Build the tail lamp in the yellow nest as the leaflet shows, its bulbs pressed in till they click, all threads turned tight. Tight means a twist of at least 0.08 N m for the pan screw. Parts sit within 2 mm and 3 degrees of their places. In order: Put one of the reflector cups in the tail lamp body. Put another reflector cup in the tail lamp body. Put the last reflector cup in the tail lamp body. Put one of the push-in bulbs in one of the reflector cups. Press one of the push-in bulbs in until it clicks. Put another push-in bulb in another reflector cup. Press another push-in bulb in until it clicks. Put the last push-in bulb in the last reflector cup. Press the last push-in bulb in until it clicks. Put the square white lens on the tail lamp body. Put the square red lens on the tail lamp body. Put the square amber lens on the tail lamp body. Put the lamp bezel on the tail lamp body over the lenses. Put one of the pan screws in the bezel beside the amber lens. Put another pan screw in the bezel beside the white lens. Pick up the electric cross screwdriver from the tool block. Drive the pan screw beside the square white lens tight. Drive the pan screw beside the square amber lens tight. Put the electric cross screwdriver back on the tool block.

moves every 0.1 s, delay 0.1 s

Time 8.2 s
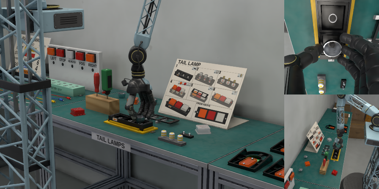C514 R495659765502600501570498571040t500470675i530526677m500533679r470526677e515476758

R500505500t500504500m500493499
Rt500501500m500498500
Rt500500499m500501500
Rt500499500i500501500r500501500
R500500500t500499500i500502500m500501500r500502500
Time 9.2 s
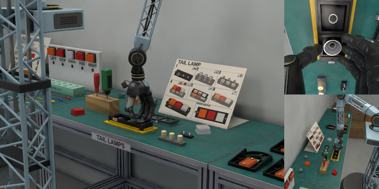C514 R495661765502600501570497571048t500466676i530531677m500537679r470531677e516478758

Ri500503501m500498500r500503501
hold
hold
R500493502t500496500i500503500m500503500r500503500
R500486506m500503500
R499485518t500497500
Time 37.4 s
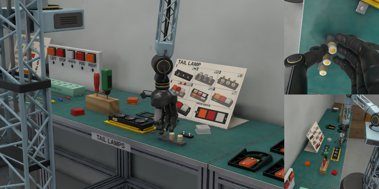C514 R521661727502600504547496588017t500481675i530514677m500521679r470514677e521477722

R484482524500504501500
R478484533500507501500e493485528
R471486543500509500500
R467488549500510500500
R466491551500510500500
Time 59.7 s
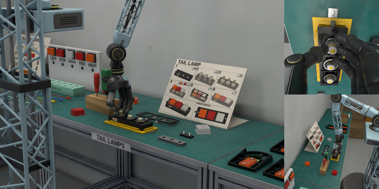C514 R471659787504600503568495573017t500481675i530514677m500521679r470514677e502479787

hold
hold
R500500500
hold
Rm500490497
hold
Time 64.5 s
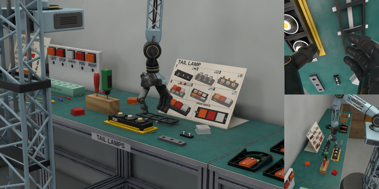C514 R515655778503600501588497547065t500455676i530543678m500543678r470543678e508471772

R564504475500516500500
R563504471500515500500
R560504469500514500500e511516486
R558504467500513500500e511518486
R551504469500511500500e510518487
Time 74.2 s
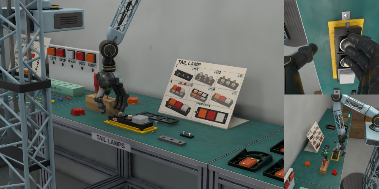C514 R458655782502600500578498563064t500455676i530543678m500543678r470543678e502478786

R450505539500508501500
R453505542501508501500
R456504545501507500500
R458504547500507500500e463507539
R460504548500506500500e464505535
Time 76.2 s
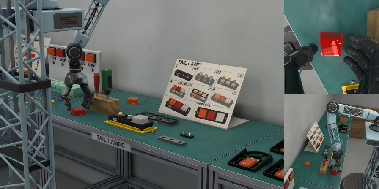C514 R415665827502600501587498550064t500455676i530543678m500543678r470543678e464490826

R500510499i500491500m500492500r500495500
R500505500t500505500i500495500m500496500r500495500
Rt500505500i500495500m500496500r500495500
Rt500505500i500496500m500496500r500495500
Rt500503499i500498500m500498500r500499499
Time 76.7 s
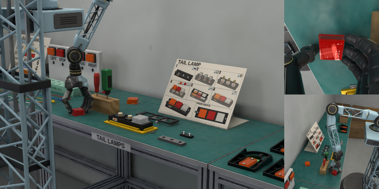C514 R415668827501600501586499551052t500461676i530535678m500536678r470536678e464495827

Rt500509498i500496499m500496499r500496499
Rt500515496i500493498m500493498r500493498
hold
Rt500516497i500492499m500491499r500492499
R501498500
R502491498
R505485493500499500500i500491498e506485494
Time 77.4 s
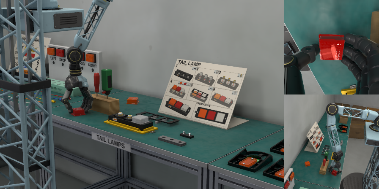C514 R415668827501600501586499551050t500462676i530535678m500536678r470535678e464494827

R514481482499498500500e515483487
R524481469499497501500e524481480
R534484457498495501500e533483473
R540486451498494501500
R543488449497494500500
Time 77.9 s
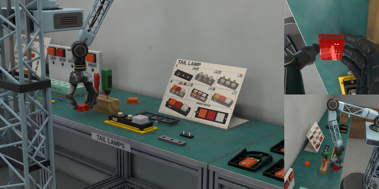C514 R424660815501600499584500555050t500462676i530535678m500535678r470535678e474486819

R547488451497493500500
R551489456497493500500
R556488461497493500500e521477468
R559489467497493500500
R561489472497493500500
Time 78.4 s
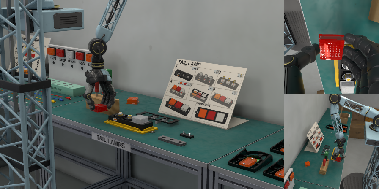C514 R449653792500600495576503565050t500462676i530535678m500535678r470535678e489476802

R561491476497493500500
R558495479497494500500
R548503483498496500500
R536510488498498499500
R520515493499499499500
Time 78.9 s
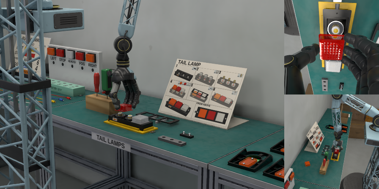C514 R478651780500600492569506572050t500462676i530535678m500535678r470535678e494467792

R507515498
R500510499
hold
hold
hold
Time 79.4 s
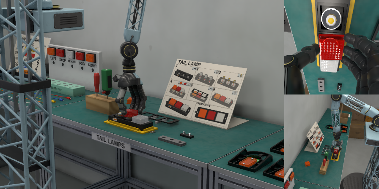C514 R483656778501600491568506573050t500462676i530535678m500535678r470535678e496473791

R500503499500500499500
R500505497500501499500
R500506495
R501505495
R500504497
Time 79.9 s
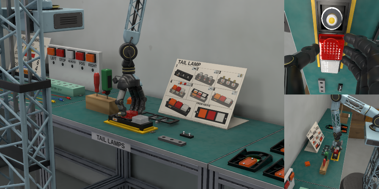C514 R483657777502600491569505572050t500462676i530535678m500535678r470535678e498474791

R500503499
R500502501
R500502502
R500501503
R499501503501500500500
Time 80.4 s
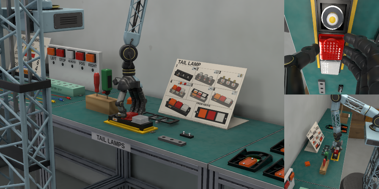C514 R484659777502600491569505572050t500462676i530534678m500535678r470535678e498476791

R499502502503500500500
R500503500505500500500
R500503499506500500500e527507459
R500503499507500500500t500514496i500493498m500492498e526507458
R500502498
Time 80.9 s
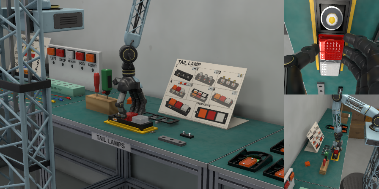C514 R483660777502600496569501572050t500462676i530534678m500535678r470535678e505477781

hold
hold
Rt500512498i500494499m500494499r500495499
Rt500504500i500498500m500498500r500498500
Rt500499500i500501500m500501500r500501500
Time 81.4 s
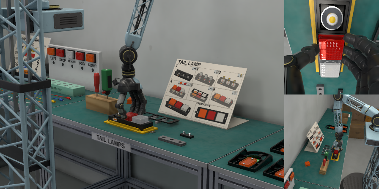C514 R484660777502600501569498573050t500462676i530534677m500535678r470535678e509479775

hold
Rt500499500i500501500m500501500r500501500
Ri500501500m500501500r500501500
Rt500497500i500503500m500503500r500503500
R500500499t500495500i500506500m500505500r500506500
Ri500505500
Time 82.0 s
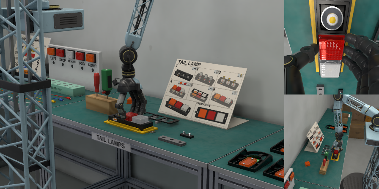C514 R483660777502600501569498573056t500459676i530538678m500538678r470538679e509479775

Rt500498500r500503500
R500499500t500499500
R500493500t500499500i500502500m500502500r500501499
R500486502
R502482510500499500500r500501500
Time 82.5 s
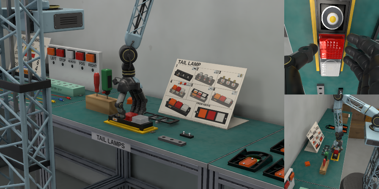C514 R484659776502600501569498572063t500456676i530542678m500542678r470542678e509478774

R505484521500498500500
R509490536500496501500
R512495548500493501500
R514499557500491500500
R514501562500490500500
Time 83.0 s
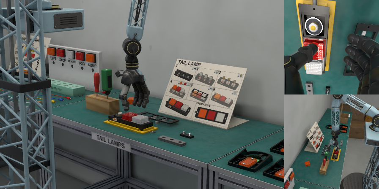C514 R488653792501600501563499577064t500455676i530543678m500543678r470543678e499469785

R513503564500490500500
R512504565500489500500
R508505565500488499500
R505504565500488499500
R500504565500488500500
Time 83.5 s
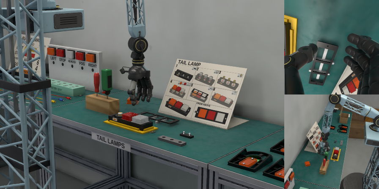C514 R493655825501600501547499588064t500455676i530543678m500543678r470543678e479471810

R497504565500488500500e460517535
R493504565501488499500e460517532
R489504565501489499500
R487504563501490500500
R488504560500491500500
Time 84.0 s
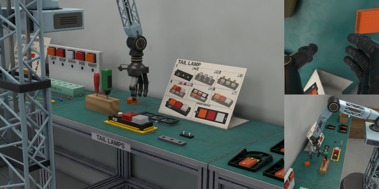C514 R490657859500600501528499596064t500455676i530543678m500543678r470543678e458480827

R489504553500492499500
R490503543501494499500
R493502531
R496501520501498500500
R498501510
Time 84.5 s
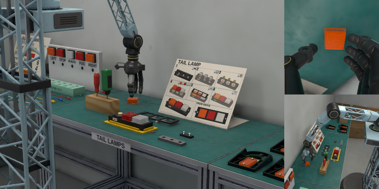C514 R485659881500600501518499598064t500455676i530543678m500543678r470543678e446490835

hold
hold
hold
R500499500
R500501500
R499506500
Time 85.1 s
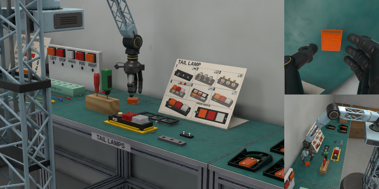C514 R485659883500600501517499599064t500455676i530543678m500543678r470543678e445491836

R497513500
R497517501
R499517501t500502500i500499500m500498500r500498500
R500515500t500505500i500495500m500495500r500495500
R501511500i500492500m500492500r500491500
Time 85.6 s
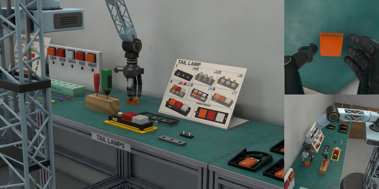C514 R484665883500600501517499599064t500455676i530543678m500543678r470543678e445497836

R500506499t500505500i500496500m500495500r500495500
Rt500505500i500496500m500495500r500495500
Rt500505500i500496500m500496500r500496500
R500500500t500503499i500499500m500498500r500498499
Rt500509498i500497500m500496499r500495499
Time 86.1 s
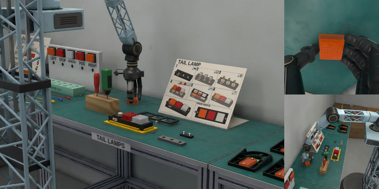C514 R484668883500600501517499599052t500461676i530536678m500536678r470535678e446500837

Rt500515496i500494499m500493498r500493498
Rt500516496m500492498r500492498
Rt500516496i500492498m500491498r500490498
R500498500
R501493498
R503487494500501500500i500493499
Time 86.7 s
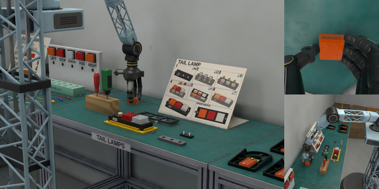C514 R484668883500600501517499599050t500462675i530535678m500535678r470535678e446500837

R507483482500503500500
R513483469499504500500
R518486455499506500500e516475489
R522488447499508499500e520475486
R523490442498510499500
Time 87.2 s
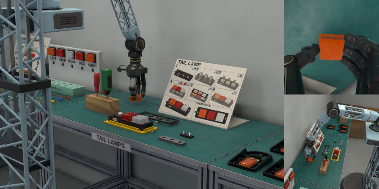C514 R489661872501600501522499597050t500462675i530535678m500535678r470535678e451489833

R522491440498511500500
R517491439498511500500
R509491439497511499500
R499491440497511499500
R491492442497511500500
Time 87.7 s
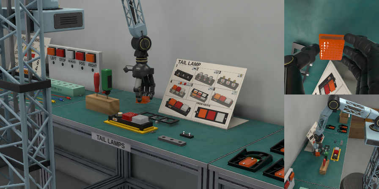C514 R498656838502600497542501591050t500462675i530535678m500535678r470535678e464478823

R483493442497512500500
R476492444498512500500
R467493446498511500500
R463493448498510500500
R462496451497509501500
